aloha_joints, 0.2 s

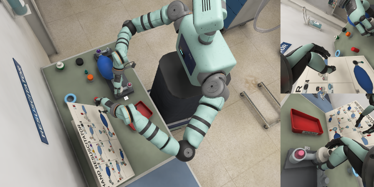R joints 55 30 -43 106 82 -90 30, 466 4 84, 0 -1 -100, 45 89 -1, 59, tips 13 3 104, 20 75 105, 6 75 106. L joints 62 58 -42 104 85 -56 1, 584 127 193, 43 -9 -90, -41 87 -28, 35, tips 13 -16 105, 20 -63 105, 5 -63 105. Torso joints 236. Base. Camera 576 465 1156, -19 -34 -92, -95 30 8
[1.080, 1.005, -0.728, 1.813, 1.482, -0.973, 0.021, 0.43, 0.013, -0.016, 0.105, 0.020, -0.063, 0.105, 0.005, -0.063, 0.105, 0.966, 0.526, -0.744, 1.851, 1.438, -1.565, 0.531, 0.74, 0.013, 0.003, 0.104, 0.020, 0.075, 0.105, 0.006, 0.075, 0.106, 0.236, 0.000, 0.000, 0.000]

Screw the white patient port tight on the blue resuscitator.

[1.077, 1.003, -0.729, 1.811, 1.481, -0.971, 0.018, 0.43, 0.013, -0.016, 0.105, 0.020, -0.063, 0.106, 0.005, -0.063, 0.105, 1.027, 0.497, -0.718, 1.643, 1.816, -1.615, -0.050, 0.73, 0.013, 0.004, 0.104, 0.020, 0.075, 0.105, 0.006, 0.075, 0.106, 0.237, 0.000, 0.000, 0.000]
